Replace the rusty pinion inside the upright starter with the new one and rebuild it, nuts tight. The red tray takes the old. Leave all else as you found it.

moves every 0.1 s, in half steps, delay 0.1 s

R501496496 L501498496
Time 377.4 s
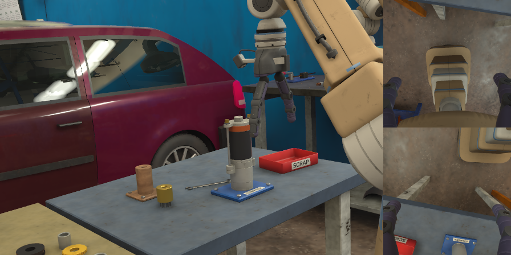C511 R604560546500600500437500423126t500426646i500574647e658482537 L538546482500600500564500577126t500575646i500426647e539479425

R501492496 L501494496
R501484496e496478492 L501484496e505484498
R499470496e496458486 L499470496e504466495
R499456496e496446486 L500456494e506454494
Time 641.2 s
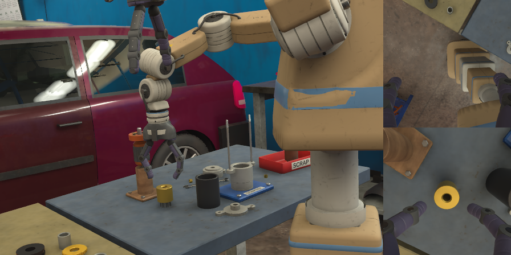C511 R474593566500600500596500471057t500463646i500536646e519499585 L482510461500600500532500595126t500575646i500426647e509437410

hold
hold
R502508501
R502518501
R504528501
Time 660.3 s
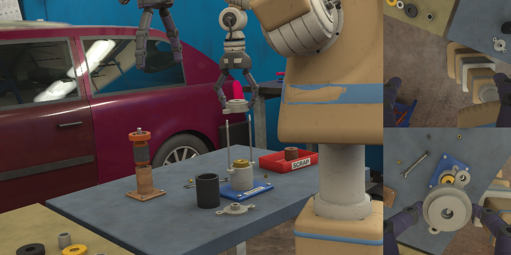C511 R530553585500600501591501459059t500462646i500538646e567462619 L485510481500600500544500590126t500575646i500426647e504437428

Re497504501
hold
hold
R503500499500502500500
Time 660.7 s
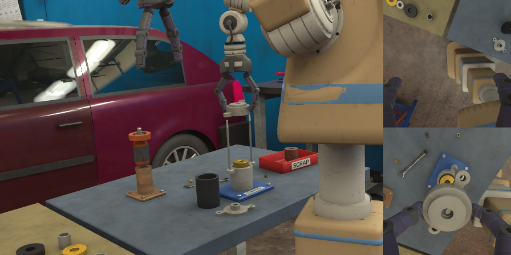C511 R530553585500600500591501459059t500462646i500538646e566463620 L485510481500600500544500590126t500575646i500426647e504437428

R503504499
R503504499500502500500
R503502499500502500500
R503502499
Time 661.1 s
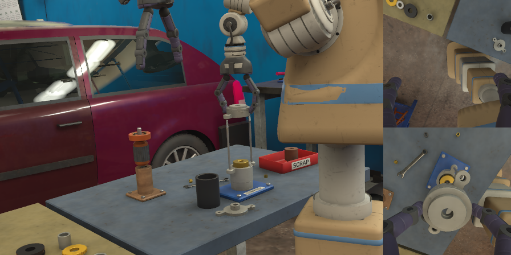C511 R530555585500600500591500458059t500462646i500538646e566464620 L485510481500600500544500590126t500575646i500426647e504437428

R503502499
R503502499
R503504499
hold
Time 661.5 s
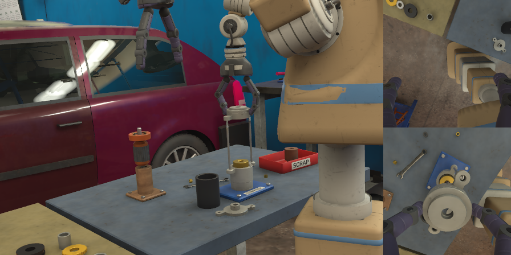C511 R530556585500600500590500457059t500462646i500538646e565465620 L485510481500600500544500590126t500575646i500426647e504437428

hold
hold
hold
R503510499
R503526499
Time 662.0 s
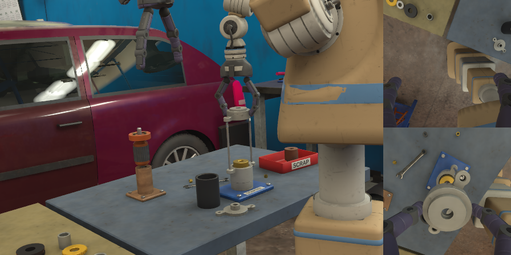C511 R530557585500600500590500457059t500462646i500538646e565466620 L485510481500600500544500590126t500575646i500426647e504437428

R503546499
R503560499
R503564499
R503566499e477542500
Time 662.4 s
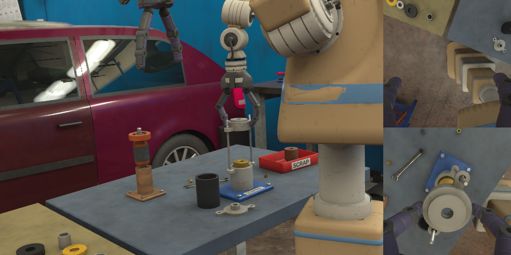C511 R530570585500600500590500457059t500462646i500538646e560474621 L485510481500600500544500590126t500575646i500426647e504437428

R503568499e477544498
R503564499e481546500
R503558499e484544498
R503548499
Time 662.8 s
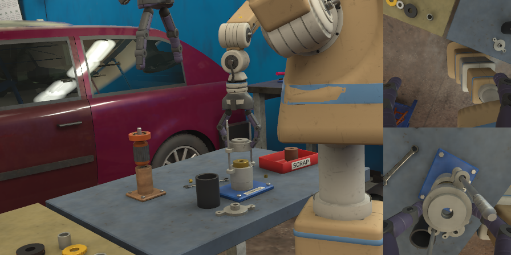C511 R530585585500600500590500457059t500462646i500538646e556484620 L485510481500600500544500590126t500575646i500426647e504437428

R503530499
R503516499
R503506499
R503506499
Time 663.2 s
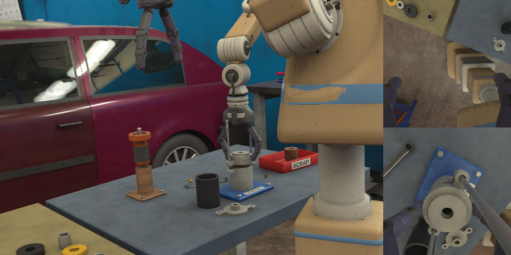C511 R530590585500600500590500457059t500462646i500538646e555488620 L485510481500600500544500590126t500575646i500426647e504437428

R503506499
R501504498
R503502499
hold
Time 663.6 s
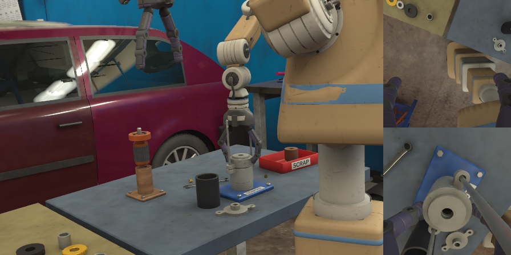C511 R530592585500600500590500457059t500462646i500538646e554489620 L485510481500600500544500590126t500575646i500426647e504437428

hold
Rt500510499i500486498
Rt500501500i500500501
Rt500498500i500502500
Rt500496500i500504500
Rt500491500i500509500
Ri500508500
Rt500495500i500505500
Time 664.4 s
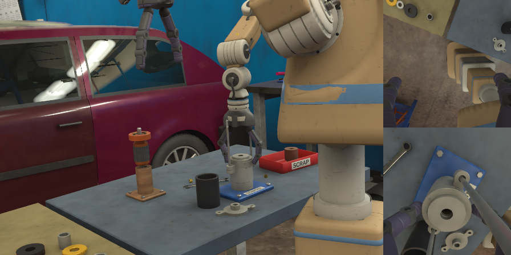C511 R530592585500600500590500457073t500454646i500544647e554489620 L485510481500600500544500590126t500575646i500426647e504437428

Rt500499500
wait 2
R501492498
R501480498
R503470499
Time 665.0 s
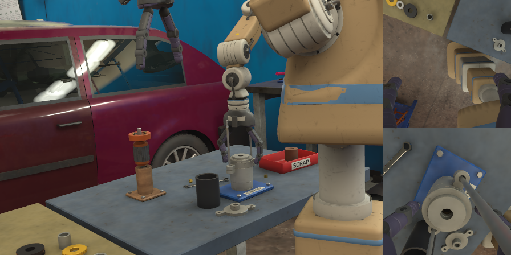C511 R530591585500600500590500457079t500452646i500547647e555488620 L485510481500600500544500590126t500575646i500426647e504437428

R502466501
R502474501
R503486499
hold
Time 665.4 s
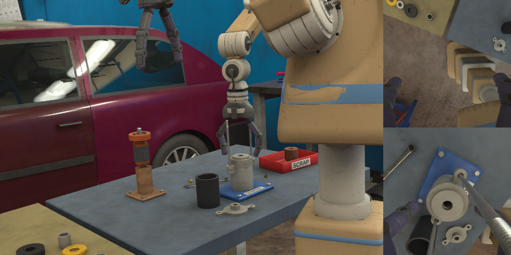C511 R530585585500600500591500457079t500452646i500547647e556484621 L485510481500600500544500590126t500575646i500426647e504437428

hold
hold
R500482500t500503500i500496500
R497464497t500507500i500490500
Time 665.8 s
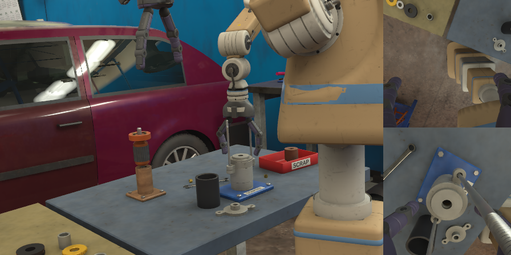C511 R530584585500600500590500457078t500452646i500547647e556483621 L485510481500600500544500590126t500575646i500426647e504437428

R481448481500494500500t500503500i500497500
R462444463500484500500t500498500i500503500
R441462445500476500500e455474442
R424482433500472500500t500498500e440488424
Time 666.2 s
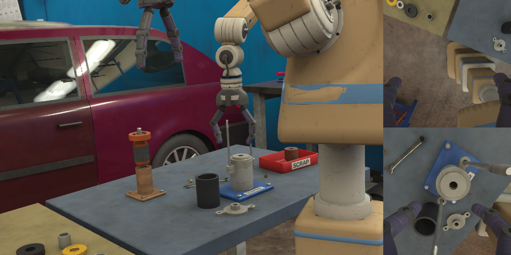C511 R522574578500600500594500467075t500454646i500545647e552477614 L485510481500600500544500590126t500575646i500426647e504437428

R419502429500470500500e438508418
R425518431500468500500e444518419
R446544449499470502500
R468566470499474502500
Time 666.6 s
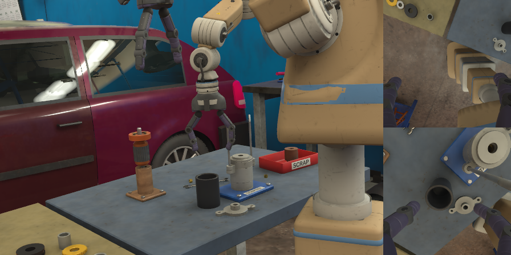C511 R506579564501600500599499489076t500453646i500546647e540480597 L484510481500600500544500590126t500575646i500426647e504437428

R488562487499482502500
R497542497
R502520501499498502500
hold
